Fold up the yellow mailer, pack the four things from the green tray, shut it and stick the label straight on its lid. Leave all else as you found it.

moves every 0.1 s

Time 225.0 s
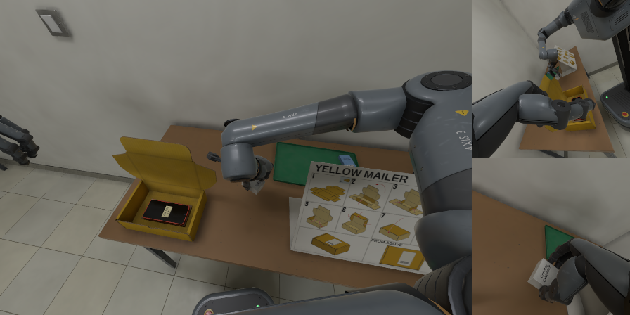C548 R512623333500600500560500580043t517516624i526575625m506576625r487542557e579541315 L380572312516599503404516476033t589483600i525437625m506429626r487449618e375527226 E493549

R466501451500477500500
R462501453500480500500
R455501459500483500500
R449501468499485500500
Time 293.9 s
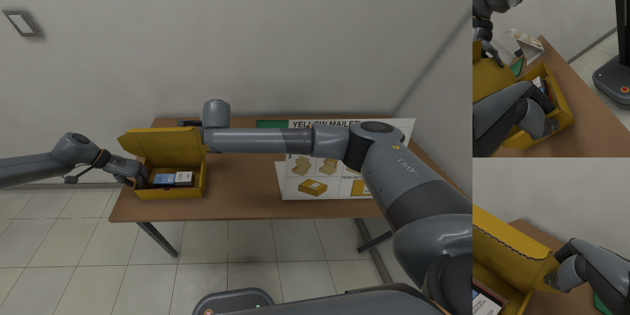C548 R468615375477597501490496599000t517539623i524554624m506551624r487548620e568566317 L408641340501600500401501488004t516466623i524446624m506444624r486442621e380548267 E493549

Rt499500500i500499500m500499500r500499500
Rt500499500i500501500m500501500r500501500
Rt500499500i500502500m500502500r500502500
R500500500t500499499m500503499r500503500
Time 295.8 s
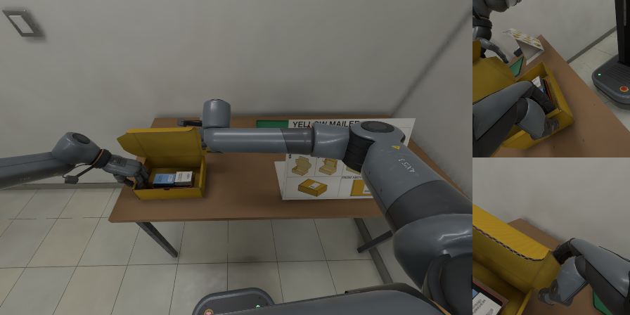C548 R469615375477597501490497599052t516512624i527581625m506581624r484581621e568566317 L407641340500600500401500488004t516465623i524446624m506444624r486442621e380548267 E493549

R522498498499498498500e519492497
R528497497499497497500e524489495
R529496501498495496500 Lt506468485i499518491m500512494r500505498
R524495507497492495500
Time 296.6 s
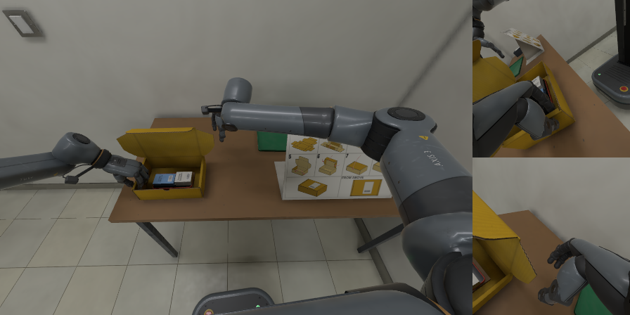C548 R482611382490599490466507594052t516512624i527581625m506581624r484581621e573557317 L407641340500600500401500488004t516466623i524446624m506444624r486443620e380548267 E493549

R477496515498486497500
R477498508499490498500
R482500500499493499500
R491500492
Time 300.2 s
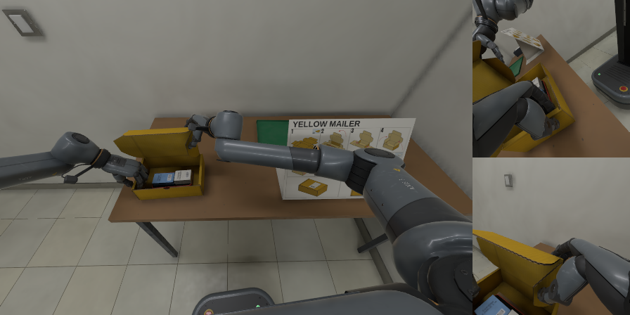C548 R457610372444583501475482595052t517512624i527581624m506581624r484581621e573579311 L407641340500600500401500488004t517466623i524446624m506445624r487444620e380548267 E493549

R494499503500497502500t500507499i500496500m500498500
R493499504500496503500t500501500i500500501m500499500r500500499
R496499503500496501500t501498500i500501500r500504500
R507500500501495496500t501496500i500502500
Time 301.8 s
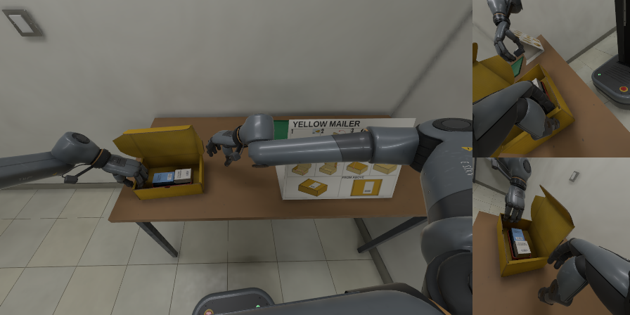C548 R484621356486599504421486560050t517513623i527580625m506580624r484580621e593557308 L407641340500600500401500488004t518465623i524446624m506445624r487444620e380548267 E493549

R498509478506485494500
R493509481506484494500
R488508485505483494500
R482509490504483495500e482491512
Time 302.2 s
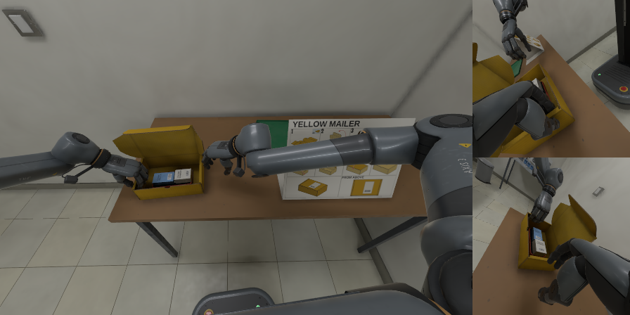C548 R482624348493599510408490539050t517513623i527580625m506580624r484580621e591555309 L407641340500600500401500488004t518465623i524446624m506445624r487444620e380548267 E493549

R478508494504483496500e477490514 Lt504468485
R474508496504482497500e472491515
R473508497504483497500e469489515
R475507498504484497500 Le500498500
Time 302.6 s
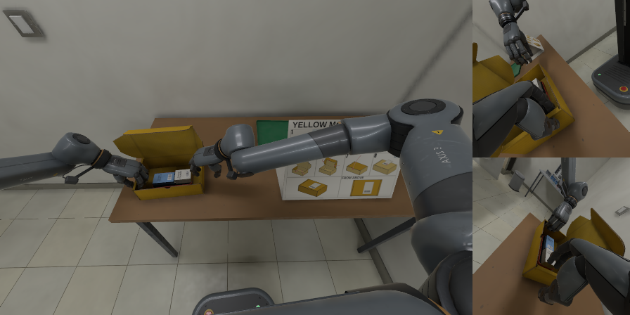C548 R471628346495599515401493513050t517513623i527580625m506580624r484580621e579551315 L407641340500600500401500488004t517465623i524446624m506445624r487444620e380548267 E493549

R480506499503487498500
R489502500502493499500
hold
R501500500
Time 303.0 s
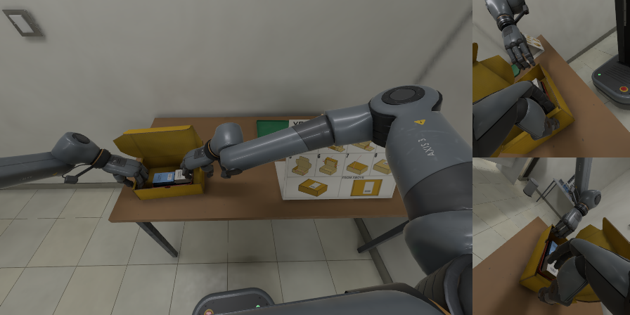C548 R466630345495598518400495501050t517513623i527580625m506580624r484580621e572548318 L407641340500600500401500488004t517465623i524446624m506445624r487444620e380548267 E493549

hold
hold
R500510502499499500500t500501500i500499500m500499500r500499500 Lt503472488i499516493m500511494
R500520505498497499500t500505500i500495500m500495500r500495500 Lt501486495i499507497m500505497r500501500
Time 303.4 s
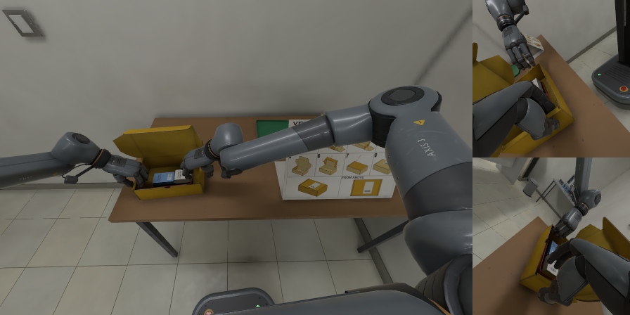C548 R466631346495598517400495501050t517513623i527580625m506580624r484580621e572549318 L407641340500600500401500488004t517465623i524446624m506445624r487444620e380548268 E493549

R500523506498497499500 Lt500501500i500499500m500499500r500499500
R499519506498497499500t500505500i500495500m500495500r500495500 L500499500
R500515503t500504500i500495500m500495500r500494500 L500491500t500501500i500498500m500498500r500498500
R500510502499499500500t500504500i500495500m500495500r501494500 L499481500500499500500t500501500i500498500m500498500r500497500
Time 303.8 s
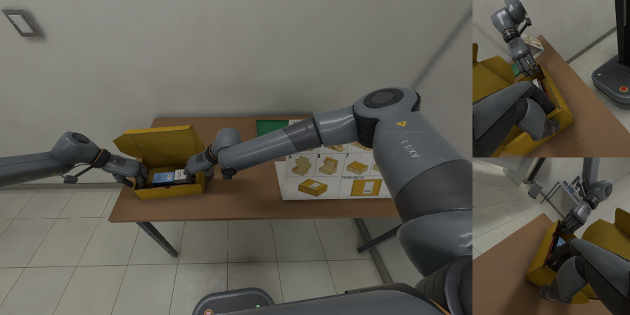C548 R466640348496599514400496497039t517519624i526574625m506574624r485574621e566550319 L407640340500600500401500488008t517468623i524444625m506443624r487443620e380547267 E493549

R501506501i500495500m500495500r501494500 L494473501500496499500t500503500i500496500m500496500r500496500
Rt500504500i500495500m500495500r501494500 L487472501500492499500t500509500i501488500m500490500r499490501
Rt500504500i500495500m500495500r501494500 L479479501500487499500t500513500i502483500m500485500r499490501
Rt500504500i500495500m500495500r501494500 L473487503500484498500t500516500i502481500m500485500r499485501
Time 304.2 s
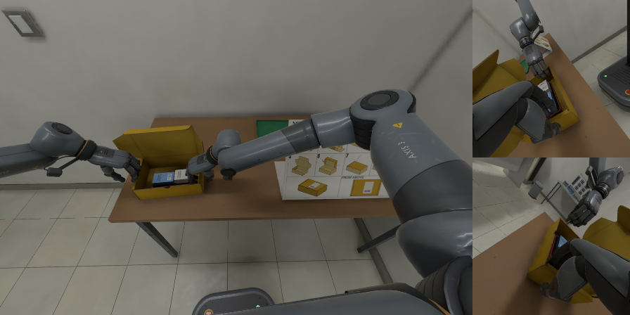C548 R466641348496599514400496496028t517523624i525568625m506567624r486566621e566551319 L402629341501600500403501477025t517475623i525433625m506434624r486434621e378542262 E493549

Rt500504500i500495500m500495500r501494500 L470492503500482498500t500513500i501486500m500485501r499488500
Rt500504500i500495500m500495500r501494500 L469493503500482498500t500508500r499488500
Rt499504500i499495500m500495500r500499499 L470492503499482499500
Rt499505500i499495500m500495500r500500499 L471491503499482499500m500498500
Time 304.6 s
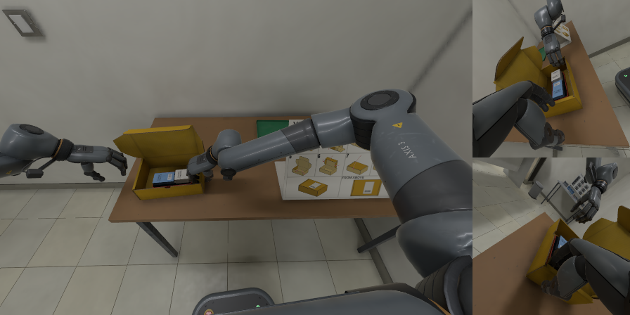C548 R466641348496599514400496496018t517527624i525562625m506562624r486562622e566551319 L389626342504600500413503452051t517487623i527420625m506420625r484420621e376541256 E493549

Rt500505500i499494500m500495500 L473491505500482499500
Rt500505500i499494500m500501500 L474491509500482499500
Rt500505500i499494500m500501500 L480490514499482499500
Rt500505500i500499500 L485488520498482500500
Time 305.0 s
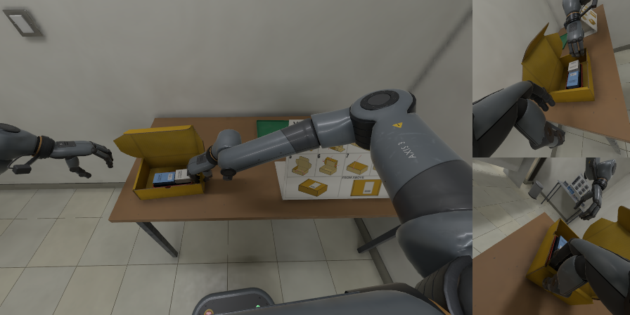C548 R466641348496599514400496496009t517533624i524557626m506561625r486562621e566551319 L379622346506600500429504430052t517488623i527419625m506419625r484419621e375540254 E493549

Rt500505500i500500499 L492487529497482501500e506494516
Rt501506498i499492497m500497499r500499500 L498486537496483501500
Rt502519493i499484494m500493497r500497499 L503485543495483502500
Rt504530485i498476490m500490495r500495498 L506485544495483502500
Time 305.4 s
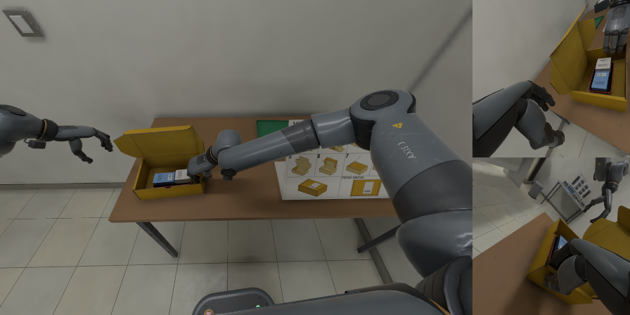C548 R466641348496599514400496496006t517536623i524556625m506559624r486562621e566551319 L376616360505600495449498414052t517488623i527419625m506419625r484419621e379539263 E493549

Rt505533483i498476489m500490495r500495498 L513486541495485502500
Ri498476489m500491496 L520488535495489501500
L526492525496494500500
L528496516498497500500
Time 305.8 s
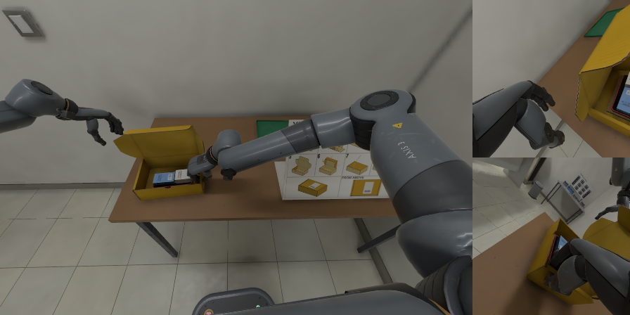C548 R466641348496599513400496496004t516537623i524556625m506559624r486561620e566551319 L384611375506599489464491407052t517488623i527419625m506419625r484419621e386538276 E493549

L526497510498499500500
L521497507
L512499504499500499500
hold
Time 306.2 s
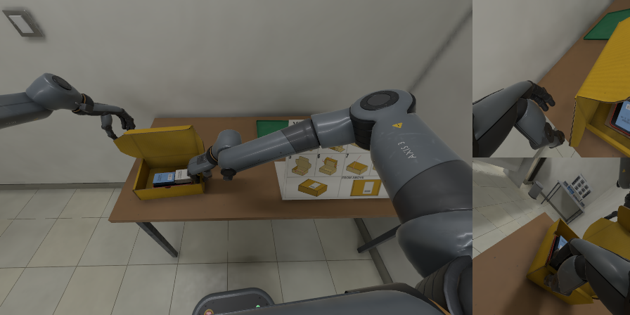C548 R466641348496599513400496496004t516537623i524556625m506558624r486561620e566551319 L393610378506599486465489407052t517488623i527419625m506419625r484419621e389536279 E493549

hold
hold
L506500495
L510501491500500499500
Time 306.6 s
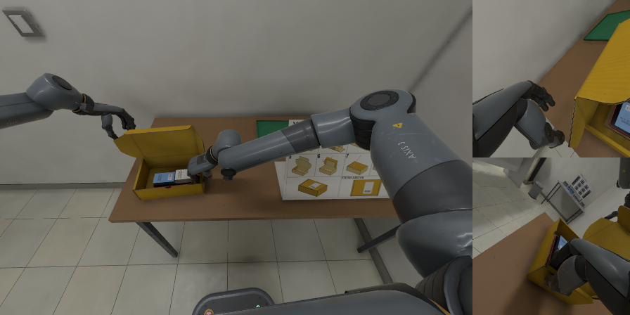C548 R466641348496599513400496496004t516537623i524555625m506558624r486561620e566551319 L394610377507599486465489407052t517488623i527419625m506419625r484419621e389536279 E493549

L511501489500501498500
L509501488501501497500
L508501487501501496500
L507501485502501495500
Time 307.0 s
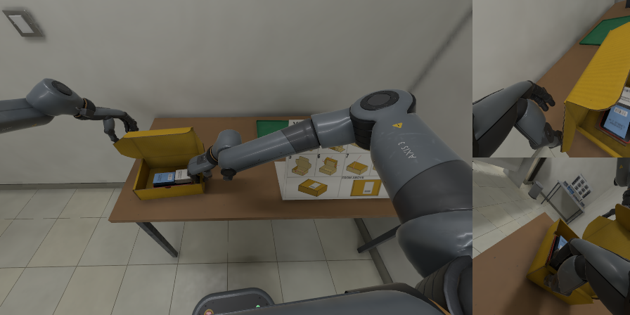C548 R466641348496599513400496496004t516537623i524555625m506558624r486561620e566551319 L398611373510599487464492407052t516488623i527419625m506419625r484419621e386534274 E493549

L507501485503500494500
L508501486503499493500t501499501
L510501488503498492500
L511501489503498491500
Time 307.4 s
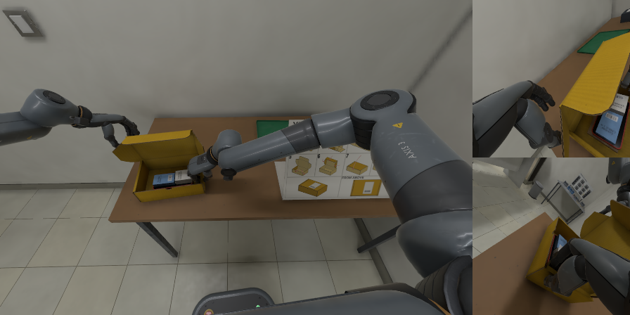C548 R466642348496599513400496496004t516536623i524554625m506558624r486561620e566551319 L401611367520598492464500407052t515487624i527419625m506419625r484419621e381535267 E493549

L512501492504495488500t503500500
L513501495505492486500t504500500
Rt508534483i498479490m500493497r500496499 L513500499504491485500t505500500
L513500502503490484500t506500500
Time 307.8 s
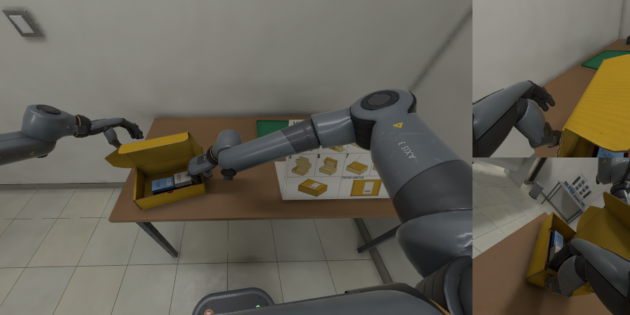C548 R466642348496599514400496496004t514535623i524552624m506558624r486563621e566551319 L407611366538592501474512404051t516486624i527419625m506419625r484419621e378538261 E493549

R499499501500500500500t510535483i499482491 L511500505502491485500t504501500
L511500507501493487500
L512499508501495489500t502502500
L511499507501496491500t501502500
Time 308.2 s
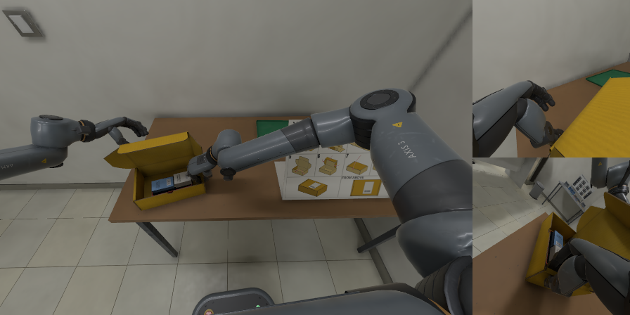C548 R466641348496599514400497495004t514535623i524552625m506558624r486563621e565551319 L412610368555583508487517402051t519486624i527419625m506419625r484419621e377543260 E493549

R500500501 L506500505501497495500t500502500
L502500502t500502500
Lt499502500
hold
L499500501
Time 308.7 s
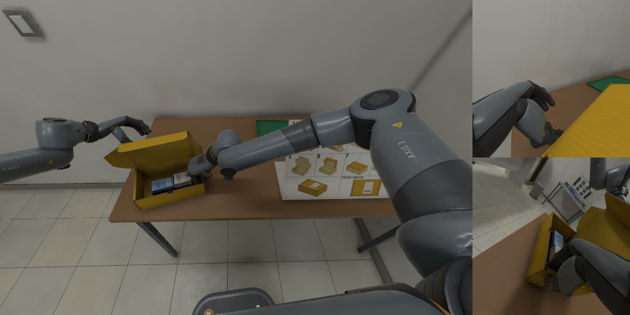C548 R466641348496599514400496495004t514535623i524552625m506558624r486563621e565551319 L414610370558581510490519402051t518487624i527419625m506419625r484419621e377545260 E493549

R500500500500502500500 L494500505t499502500
R500500500500503500500t511535483r500493498 L489499511500501500500
R500500499500504500500 L485499516499503500500t498502500
R500500498500505500500 L484498519499504501500
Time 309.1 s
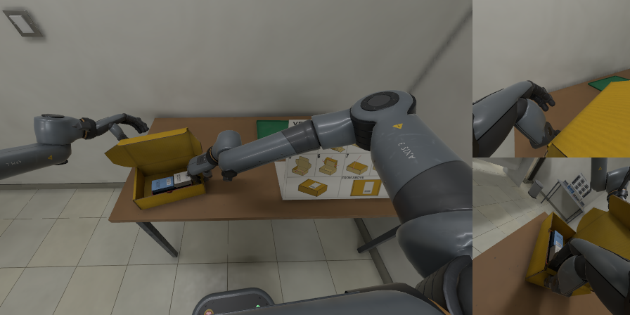C548 R466641348496599514400497497004t515535623i524553625m506558624r486563621e566552319 L410610374558581508488518402053t517488624i527419625m506419625r484419621e379546264 E493549

R500500497499506500500 L482498516498504504500t499500500
R500500496499507500500 L480500511497503507500t500499500
R500500495500507500500 L480501508496502509500
R500500495500507500500 L481501507495502510500
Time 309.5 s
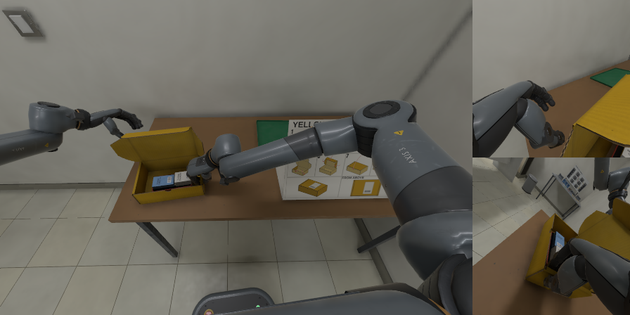C548 R466642346498599514400497506004t516535623i524553625m506558624r486562621e569556318 L401610379552586501482513403053t517488624i527419625m506419625r484419621e383547272 E493549

R500500496500508501500 L481501508495502510500
R500499496500508501500 L481502509496502510500
R499499496500508500500 L482502507496503510500
R498499496500507500500 L483502503496503510500
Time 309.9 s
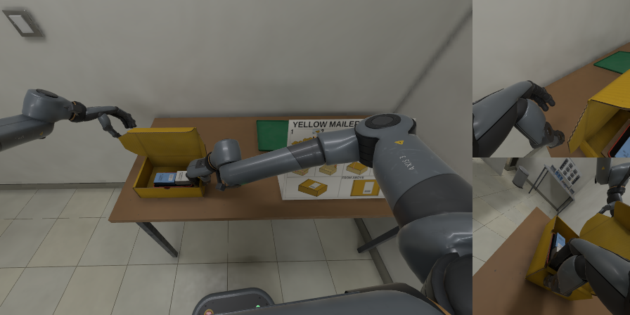C548 R466642344499599514401497517004t516535623i524554625m506558624r486561621e572562316 L393611382539592494477503403052t517488624i527419625m506419625r484419621e388547280 E493549

R498499496501506500500 L486502496496503509500
R499499496501506500500i498479490r500495498 L489503489496503507500
R499499496500505500500 L491503486497503505500
R499499497500504500500 L492503485497503504500
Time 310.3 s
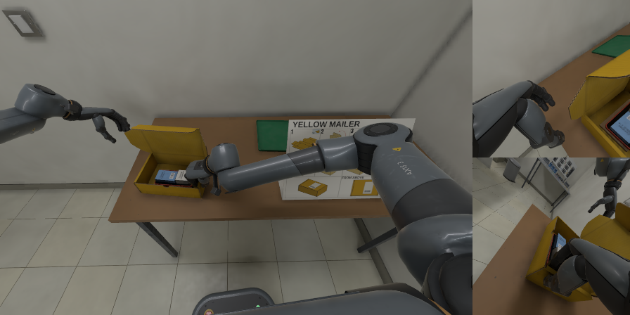C548 R465642342500599514403497525004t517536623i524554625m506558624r486561621e573566315 L387612378528595487473495404052t517488624i527419625m506419625r484419621e389546280 E493549

R499500499 L494501482497501504500e492485489
R500501500 L497500480497500503500e491480486
R501502500500501500500 L502498482497500503500e492484487
R501503500 L507496486e494486489
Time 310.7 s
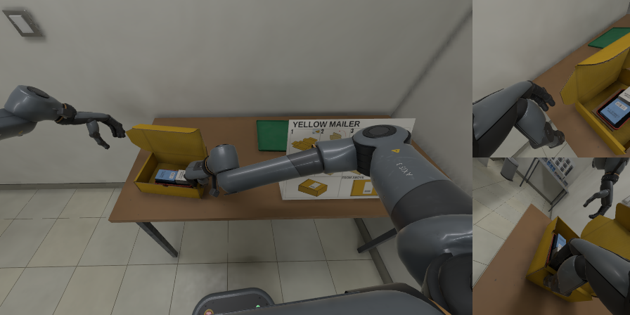C548 R465642342500599514404496526004t517536623i524554625m506558624r486561620e573567315 L386612370523596482472489405052t517488624i527419625m506419625r484419621e386539275 E493549

R501504500 L509496489498500502500
R501505500 L509496492
L506498496
L502500499499501500500
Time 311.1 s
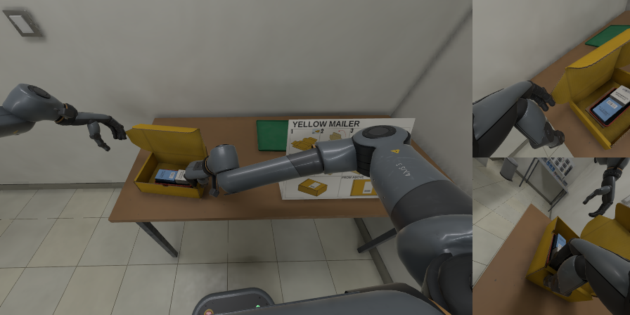C548 R465642343500599515404496526004t517536623i524554625m506558624r486561620e572567315 L389611367521596481473487405052t517488624i527419625m506419625r484419621e384534272 E493549

hold
hold
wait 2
L500500501
L500500502
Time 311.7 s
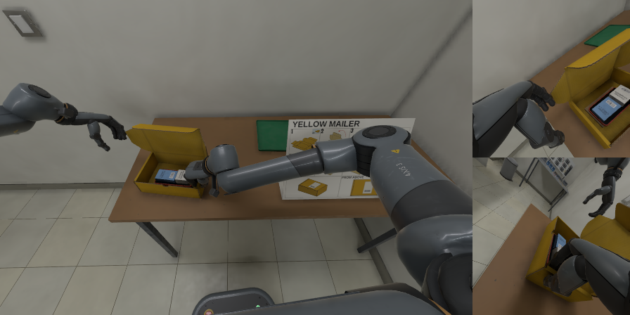C548 R465641343500599515404496526004t517536623i524554625m506558624r486561620e572567315 L389611367521596480472486405052t517488624i527419625m506419625r484419621e384535273 E493549

hold
hold
hold
L498501508500503500500
L497501516500507500500
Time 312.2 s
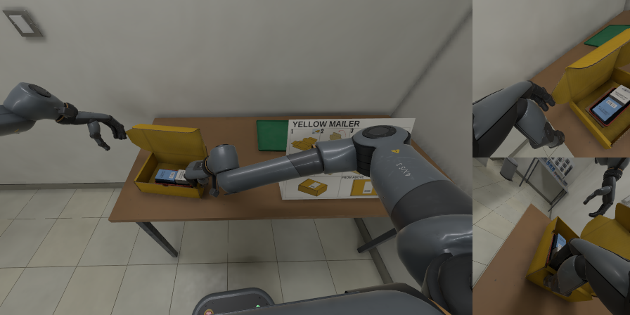C548 R465641343500599515404496526004t517536623i524554625m506558624r486561620e572567316 L388611368521596480470487405052t517488624i527419625m506419625r484419621e385536274 E493549

L498502519500508500500
L501502518500508500500
L507501513500505500500
L512500508500502500500
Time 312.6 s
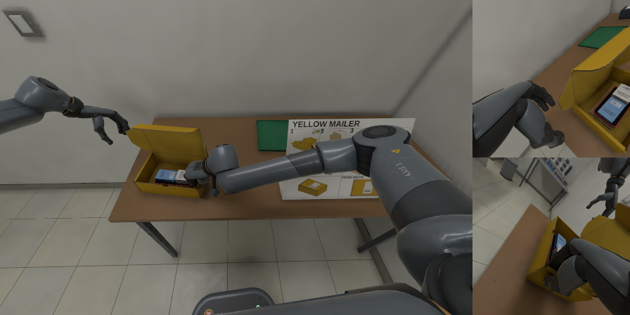C548 R465641342500599514404496526004t517536623i524554625m506558624r486561620e572567315 L389611375519596478460487409052t517488624i527419625m506419625r484419621e391543283 E493549

L511500498
L508500489
L504500484501499498500
L502501483501498496500
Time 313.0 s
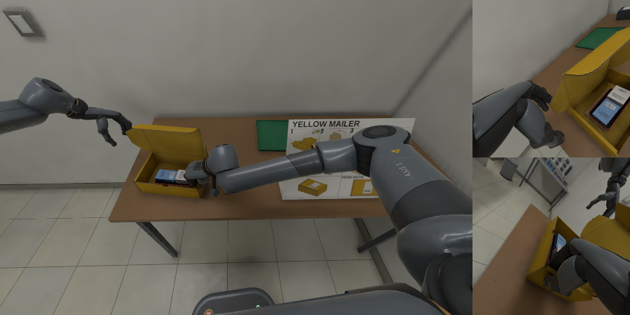C548 R465641342500599514404496526004t517536623i524554625m506558624r486561620e572567315 L393611372520596478460487409053t517488624i527419625m506419625r484419621e388539279 E493549

L502504482501497494500
L504504483501497493500
L505504484500497493500
L506504487500497493500
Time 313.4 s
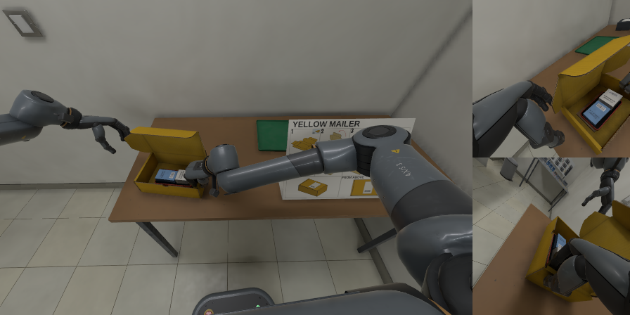C548 R465641342500599514404496526004t517536623i524554625m506558624r486561620e573567315 L395613365529594481464492407053t517488624i527418625m506419625r484419621e383538271 E493549

L505502492500498496500
L502501497
Li500502500
hold
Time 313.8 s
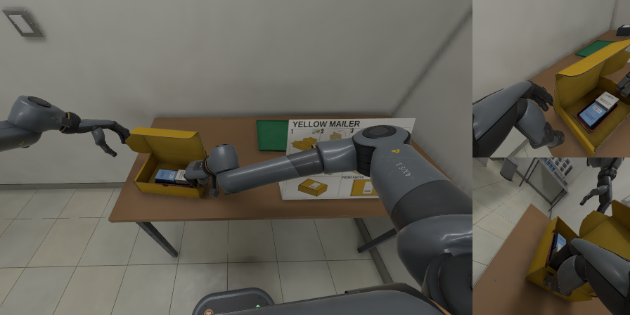C548 R465641342500599514404496526004t517536623i524554625m506558624r486561620e573567315 L396613363533593482466493406053t517488624i527418625m506419625r484419621e381537268 E493549

L501501499500500499500
L505502497500499497500i500502500
L509503496499499495500
Rt509535482m500494498 L512502496499498493500i500502500
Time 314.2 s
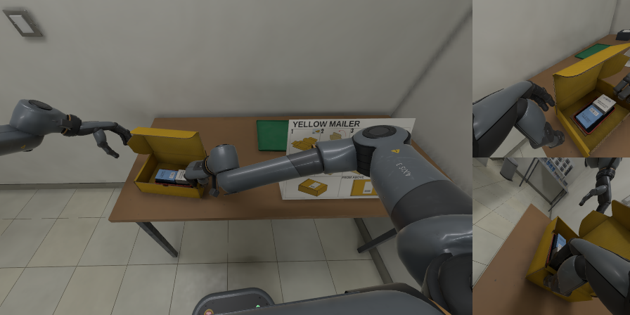C548 R465641343500599515404496526004t517536623i524554625m506558624r486561620e573567315 L398614361538591482467495406052t517488624i527420625m506419625r484419621e381538267 E493549

L513502496500498493500
L514502496500497494500
L514502497500497494500
L514501499500497493500i500499500
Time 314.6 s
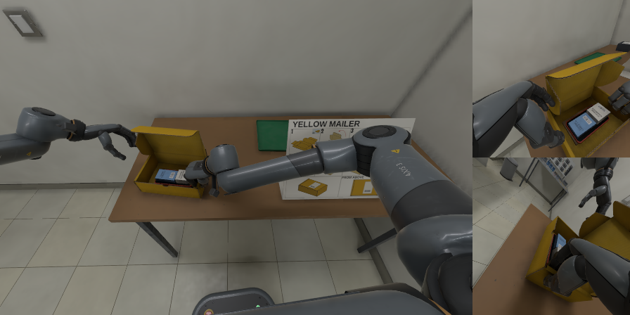C548 R465641343500599515404496526004t517536623i524554625m506558624r486561620e573567315 L404614360547587484471498404052t517488624i526421625m506419625r484419621e379539265 E493549

L513501501500497493500
L513501502500497494500
L513502503500497494500i500498500
L513502503500498494500
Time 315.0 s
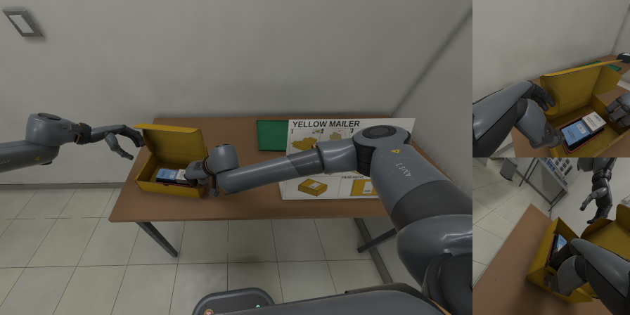C548 R465642343500599515404496527004t517536623i524554625m506558624r486561620e573567315 L410614361556582486476500403052t517488624i527420625m506419625r484419621e379540264 E493549

L511501504500498495500
L507501503i500498500
hold
L501501500
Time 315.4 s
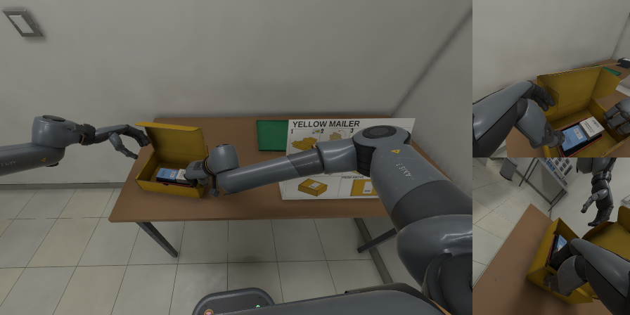C548 R465642343500599514404496527004t517536623i524554625m506558624r486560620e573567315 L412614362559580487477501403052t517488624i527419625m506419625r484419621e379542265 E493549

hold
Rt507527488i499483492m500495498r500497499
R501503500t502509497i500494498m500498499r500499500 L496500501500501501500
R501502500t500499500i500501500m500501500r500501500 L491500501500502502500
R501500500t500499500i500501500r500501500 L488500502500503503500
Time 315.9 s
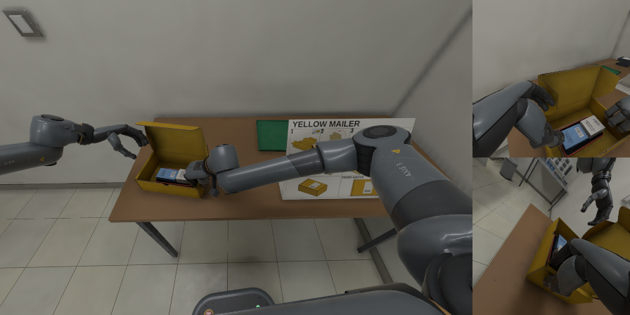C548 R465641342500599514404496527006t517534623i524555625m506558624r486561620e573567315 L411614361557581487476501403053t517488624i527419625m506419625r484419621e379541265 E493549

R501498500t500499500i500502500m500502500r500502500 L486499502500504504500
R500490499t500498500i500502500m500503500r500503500e501490502 L485498502501504505500
R501481498t501495500i501506500m500506500r499506500 L484498502502505505500
R506474496500503501500t501489500i501513499m500511500r499511500 L483498503502505505500
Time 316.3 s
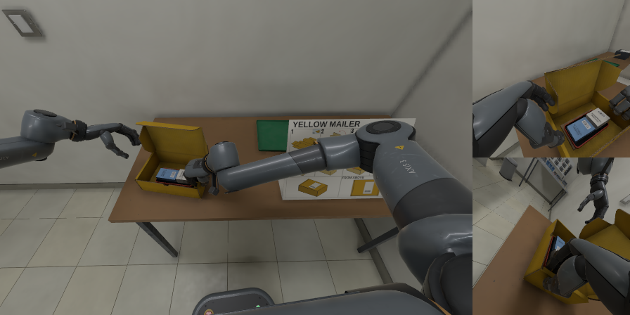C548 R465637342500599514404496527012t517532623i525558625m506562624r486564620e573564316 L404614362551585485470501405053t517488624i527419625m506419625r484419621e380542266 E493549

R512472495499507502500t500486500i502517499m500515500r499515500 L482498505503504506500
R520476494498512503500t500483500i502518499m500516500r499516501 L483498506503504506500
R526482494497516503500t500488500i501513500m500512500r499513500 L485498507504504506500i500501500
R529486495497517503500t500493500m500506500r499506500 L487498509504505506500
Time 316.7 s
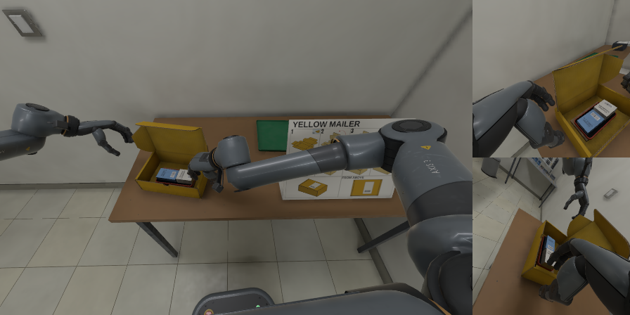C548 R473627340499599512410494542048t517515624i526578624m506579624r484582621e583562312 L396614365543589486464502407053t517488624i527418625m506419625r484419621e381543269 E493549

R528486497497517504500r500501500 L489497512504505506500
R525487501497517504500r500497500 L495497516504506505500
R522487507496516504500e519494489 L501497518504506504500
R517487514496516505500e512493493 L504497518503506503500
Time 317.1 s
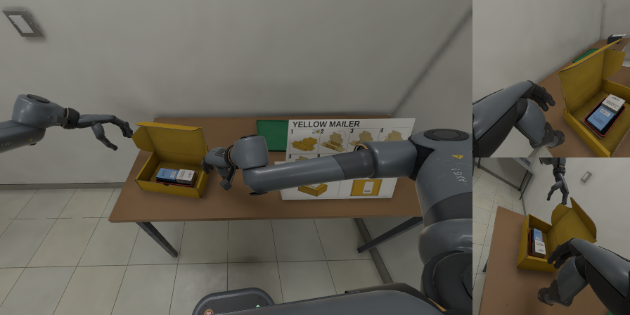C548 R484621340495600508424491564052t517512624i527581625m506581624r484582621e594562306 L394612371535593487455505411053t517488624i527419625m506419625r484419621e385546275 E493549

R512486521496516505500 L504497518503505503500
R508486526496516505500 L505497518503505504500
R506486530495516506500 L506498517503506504500
R504486532495516506500 L510497515504506503500
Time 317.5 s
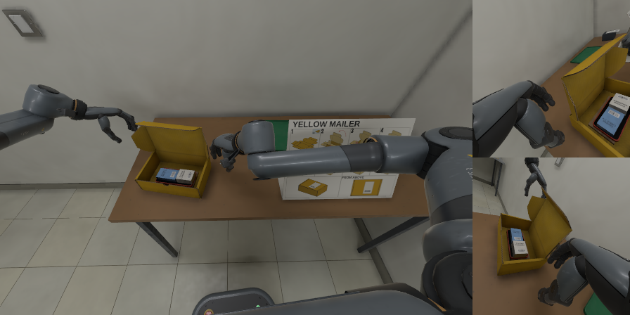C548 R488615351488599503442490581052t517512624i527581625m506581624r484581621e595560306 L396611379529595489448506415053t517488624i527419625m506419625r484419621e392550283 E493549

R502487533496515506500 L514497512504506503500
R493488533497513506500 L516497507503506503500
R483491531497511505500e478501514 L516498502502505502500
R477494525498507504500 L515498500502504501500
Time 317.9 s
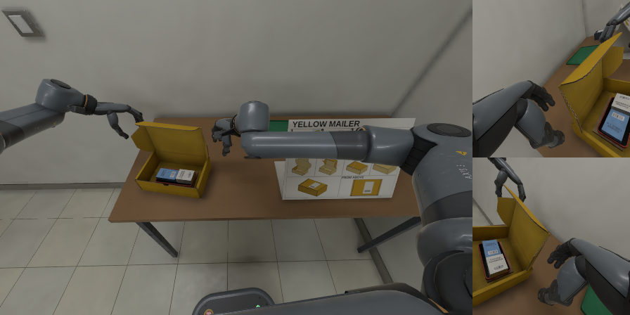C548 R484610365480598500460492591052t517512624i527581625m506581624r484581621e589560309 L402610382525596491440507420053t517488624i527419625m506419625r484419621e394549286 E493549

R475497519499503503500 L513498499502503501500
R477498514500502502500 L512498498502503501500
R483499511500501502500 L510498499501503501500
R491499506 L506499499
